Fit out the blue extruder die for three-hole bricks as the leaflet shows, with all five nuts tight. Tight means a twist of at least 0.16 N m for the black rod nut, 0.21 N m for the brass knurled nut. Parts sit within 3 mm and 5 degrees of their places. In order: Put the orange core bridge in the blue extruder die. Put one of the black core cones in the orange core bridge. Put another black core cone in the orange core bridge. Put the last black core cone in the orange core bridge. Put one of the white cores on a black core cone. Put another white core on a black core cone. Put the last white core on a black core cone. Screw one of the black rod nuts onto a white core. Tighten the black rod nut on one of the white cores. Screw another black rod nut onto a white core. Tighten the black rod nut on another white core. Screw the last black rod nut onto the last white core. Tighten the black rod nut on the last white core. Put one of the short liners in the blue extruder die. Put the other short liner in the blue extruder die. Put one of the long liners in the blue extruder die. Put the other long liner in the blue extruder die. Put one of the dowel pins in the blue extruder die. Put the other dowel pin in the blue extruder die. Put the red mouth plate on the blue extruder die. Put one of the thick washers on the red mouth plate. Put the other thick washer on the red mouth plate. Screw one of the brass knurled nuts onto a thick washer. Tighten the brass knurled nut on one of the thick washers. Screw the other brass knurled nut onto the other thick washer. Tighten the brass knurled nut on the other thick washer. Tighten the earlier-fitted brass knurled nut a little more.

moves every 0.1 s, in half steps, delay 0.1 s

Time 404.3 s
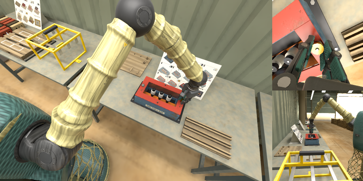C555 R594681360501600500510500400025e500546354

R491502502500610502500e464550572
R491502502500608502500
R491502502500608502500
R491502502500608502500e471556559
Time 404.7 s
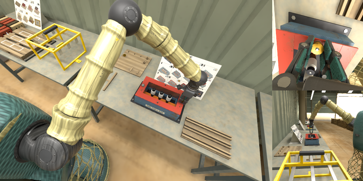C555 R594681360501600500435501424025e493556367

R491504502500610502500
R491504502500610502500
R491504502500610502500e478556544
R491504502500610502500e479556543
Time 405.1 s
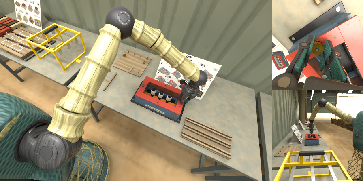C555 R594681360501600500400501495025e488567378

R491504504500608502500e482554537
R491504502500608502500e483550533
R491504502500610502500e486550530
R491504502500610502500e488546526
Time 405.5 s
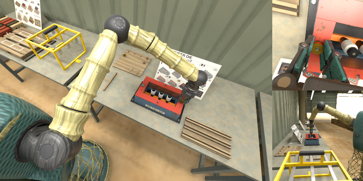C555 R594681360501600500427501569025e484577385

R491504502500608502500e489546524
R491504502502602502513e492542521
R491504502502564502500
hold
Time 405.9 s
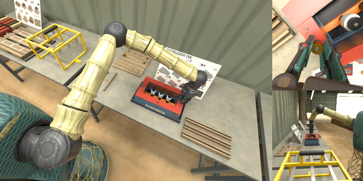C555 R593681360501600501493499600033e482585389

R498498502500504502500
R500500500500494500500
R500500500500456500500
R498498500500416500500e507470485
